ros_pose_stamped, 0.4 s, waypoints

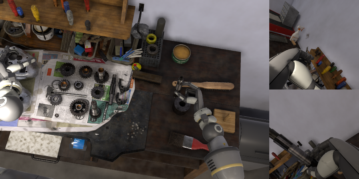R 669 -304 191, 33 94 -11, 94 -33 4, 19, tips 10 23 104, 20 53 105, 4 55 105, -8 33 51, -17 32 46. L 609 226 374, 91 -30 -28, -28 -96 10, 81, tips 13 10 103, 18 -89 104, 3 -90 105, -11 -90 102, -24 -88 86. Camera 166 -155 1254, 40 1 -91, 15 -99 6
right_pose: {position: {x: 0.6691, y: -0.3042, z: 0.1907}, orientation: {x: -0.598, y: -0.442, z: -0.553, w: 0.374}}
right_gripper: {position: 0.0187}
right_thumb: {thumb_x: 0.0098, thumb_y: 0.0231, thumb_z: 0.1041}
right_index: {index_x: 0.0201, index_y: 0.0534, index_z: 0.1049}
right_middle: {middle_x: 0.0042, middle_y: 0.0554, middle_z: 0.1047}
right_ring: {ring_x: -0.0083, ring_y: 0.0334, ring_z: 0.0507}
right_little: {little_x: -0.0171, little_y: 0.0319, little_z: 0.0458}
left_pose: {position: {x: 0.6090, y: 0.2259, z: 0.3738}, orientation: {x: 0.795, y: -0.083, z: 0.588, w: 0.125}}
left_gripper: {position: 0.0806}
left_thumb: {thumb_x: 0.0126, thumb_y: 0.0103, thumb_z: 0.1033}
left_index: {index_x: 0.0177, index_y: -0.0890, index_z: 0.1043}
left_middle: {middle_x: 0.0034, middle_y: -0.0895, middle_z: 0.1053}
left_ring: {ring_x: -0.0105, ring_y: -0.0901, ring_z: 0.1021}
left_little: {little_x: -0.0236, little_y: -0.0879, little_z: 0.0857}

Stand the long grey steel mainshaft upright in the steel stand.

right_pose: {position: {x: 0.6686, y: -0.3411, z: 0.1786}, orientation: {x: -0.625, y: -0.372, z: -0.562, w: 0.394}}
right_gripper: {position: 0.0037}
right_thumb: {thumb_x: 0.0160, thumb_y: 0.0531, thumb_z: 0.0913}
right_index: {index_x: 0.0178, index_y: 0.0395, index_z: 0.0994}
right_middle: {middle_x: 0.0042, middle_y: 0.0413, middle_z: 0.0984}
right_ring: {ring_x: -0.0085, ring_y: 0.0337, ring_z: 0.0514}
right_little: {little_x: -0.0169, little_y: 0.0324, little_z: 0.0454}
left_pose: {position: {x: 0.6084, y: 0.2262, z: 0.3741}, orientation: {x: 0.795, y: -0.082, z: 0.588, w: 0.124}}
